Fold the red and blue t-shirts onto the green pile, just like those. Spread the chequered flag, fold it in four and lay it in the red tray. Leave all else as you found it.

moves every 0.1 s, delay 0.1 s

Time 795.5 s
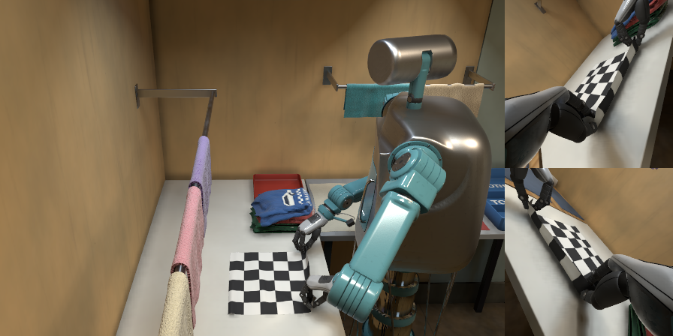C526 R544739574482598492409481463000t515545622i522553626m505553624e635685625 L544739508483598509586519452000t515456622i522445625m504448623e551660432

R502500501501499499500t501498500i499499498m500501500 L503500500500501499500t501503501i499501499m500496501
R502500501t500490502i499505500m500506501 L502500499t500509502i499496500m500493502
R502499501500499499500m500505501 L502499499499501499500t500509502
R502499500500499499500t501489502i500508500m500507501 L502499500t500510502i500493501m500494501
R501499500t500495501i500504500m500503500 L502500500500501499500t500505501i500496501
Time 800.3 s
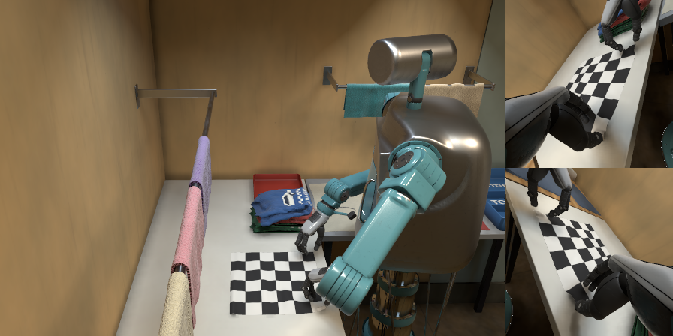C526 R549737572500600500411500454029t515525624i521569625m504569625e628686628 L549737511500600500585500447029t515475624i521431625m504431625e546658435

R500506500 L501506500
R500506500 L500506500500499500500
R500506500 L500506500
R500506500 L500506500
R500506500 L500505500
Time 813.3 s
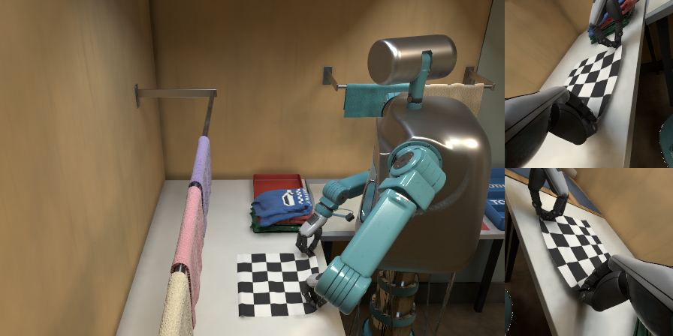C526 R548738571500600500411500454000t515542623i521554624m504555624e626687627 L549743512500600500579500439000t516456621i520443624m504443623e546659436

Lt501490496i500509497m500502500
L500503499
L500502499i500509497
L501502499t502489496m500501500
Li499509497
hold
Lt502489496i499510497m500502500
hold
Lm500502499
L501503499t502488495i499511496m500502499
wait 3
Lm500503499
hold
hold
Lt503487495
hold
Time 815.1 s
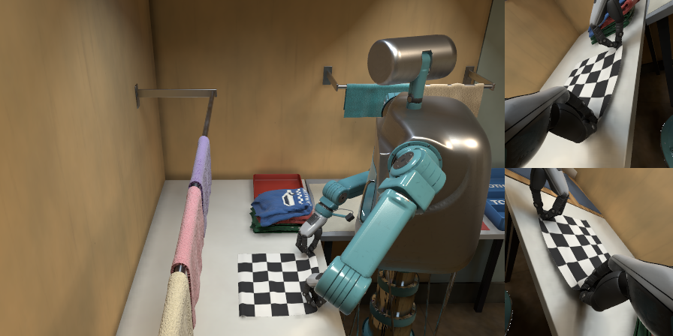C526 R548738571500600500411501454000t515542623i521554624m504555624e626687627 L548742512500600501579500439000t514455622i521446625m504446624e546659436

hold
hold
Lm501503499
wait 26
R500499500t501510497i500493498 L501501499
R500497500t502513495i500491497m500496498 L501498499
R499495500t502514494 L500494499
R499493500t502514494i499490496m500495498 L498489500500499500500i499511496
R498491500 L497485500
R497489500500500501500 L496483500500498501500
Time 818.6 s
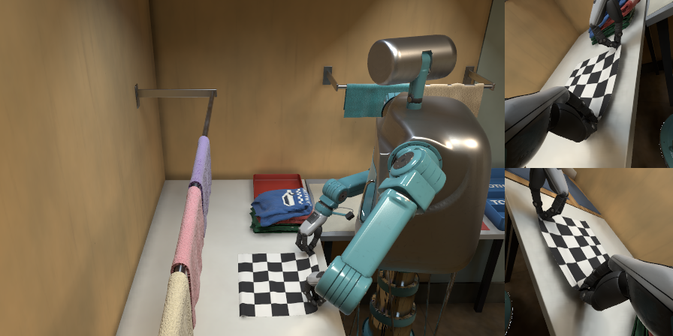C526 R548737571500600500411500454000t516543622i522554625m504554624e626687627 L549740511501600500579500439000t514455622i522446625m504446624e546658435

R495487500500500502500 L494482500500498502500
R493486500500501502500 L493482499500499503500
R490485500500501502500 L491483499500499503500e496491497
R488484498500501503500 L488483499500498503500
R487486498500500503500 L486484499500498503500
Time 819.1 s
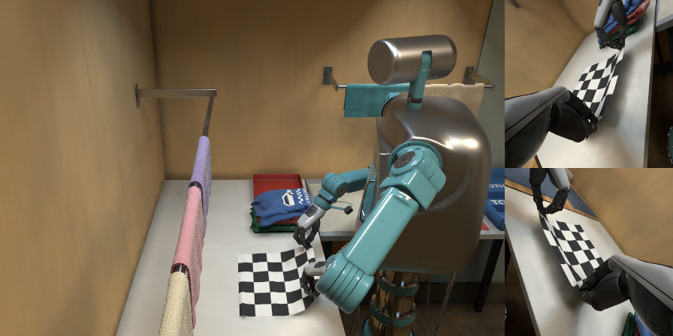C526 R545730571497600500411498455000t515543622i521554625m504554624e624687627 L545731511497600500581503441000t515455622i522446625m504446624e545654432

R486486498500500503500 L486486499500499503500
R485487499500501503500 L486488499500499503500
R485489499499501503500 L485488499500498503500
R484490499499501503500 L484489499500498502500
R484491499500501503500 L484491499500498502500
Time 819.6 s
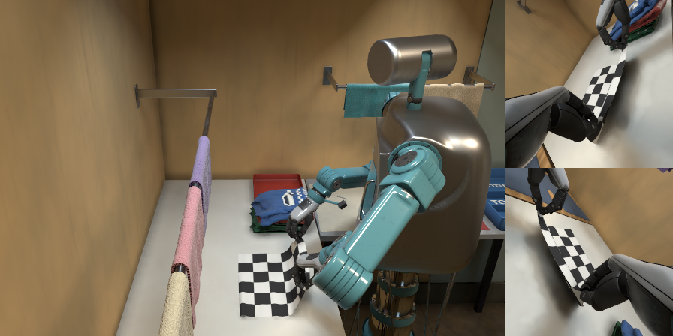C526 R537723571492600500410493456000t515543622i521554625m504554624e619688625 L538723511492600500582507444000t515455622i522446625m504446624e544650430

R483492499500501503500 L483492499500498503500
R483493500500500502500 L483493499500498503500
R484494500500500502500 L484494499500498502500e495493501
R487495499500500502500 L486496500500499502500
R491497499 L491498500
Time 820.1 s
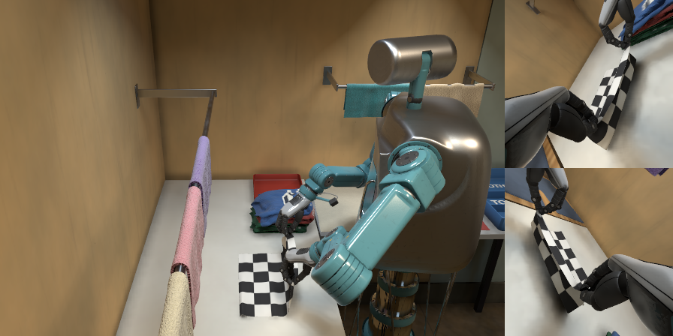C526 R528719570488599500411489457000t515543622i521554625m504553624e612688624 L529719510488599500584510447000t515455622i522446625m504446624e542646430

R494499500500501501500 L494498500500499501500
R496499500
hold
R500500500
hold
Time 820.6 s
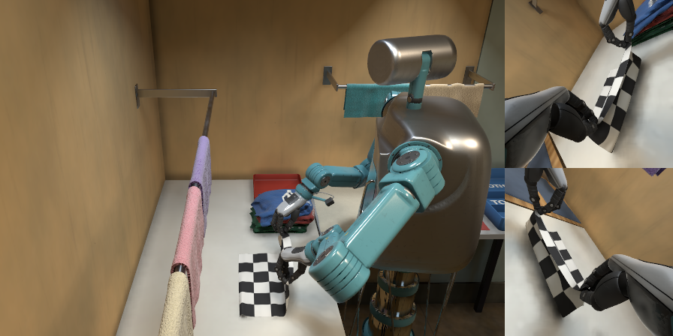C526 R525718570486599500410487458000t515543622i521554625m504553624e610689623 L526718510486599500584512447000t515455622i522446625m504446624e541645430

hold
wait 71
R498500500 L497500500
R495501500500499499500 L494501499
R491502500 L491502499500501499500
R488503500500499498500 L488502499500501498500
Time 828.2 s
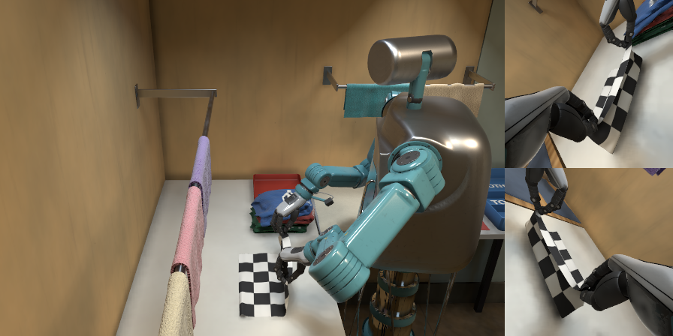C526 R524718570487599500411488457000t515543622i521554625m504553624e608688623 L524719510486599500584511447000t515455622i522446625m504446624e541645430

R485503499500499498500 L484502499500500498500
R483505500500499498500 L482504499500500498500
R482506500500498498500 L481505499500501497500
R481507500500498497500 L481506499500501497500
R481508500500499497500 L481507499500501497500
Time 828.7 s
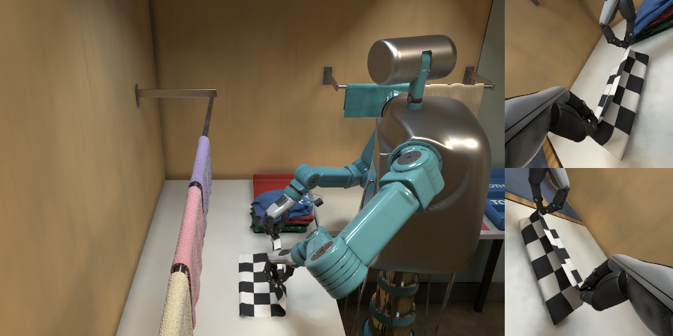C526 R517720570490600500411491455000t515543622i521554625m504553624e601688621 L517720510490600500584508446000t515455622i522446625m504446624e540642430

R482508500500499497500 L481507499501501497500e493494505
R482509499500498498500 L482508499501501497500
R482510500500498498500 L482510498500500497500
R483512500501499497500 L483512498500500497500
R483513500500499497500 L483513499500501497500
